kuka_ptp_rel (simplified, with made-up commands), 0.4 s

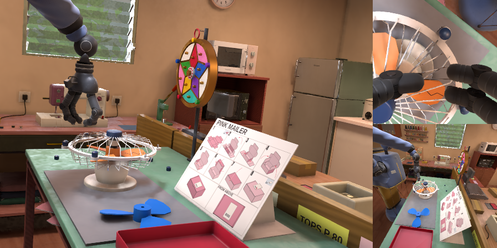R joints 147 28 -122 125 -59 39 45, 573 -88 1071, 0 1 -100, -75 66 1, 25, tips 0 -24 158, 15 23 160, -15 23 160. Torso joints 533. Base. Camera 639 -1498 1333, 20 97 -16, 98 -19 10

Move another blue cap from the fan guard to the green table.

PTP_REL {A1 -0.13, A2 7.80, A3 -3.10, A4 -2.14, A5 -7.81, A6 -1.27, A7 -32.80}
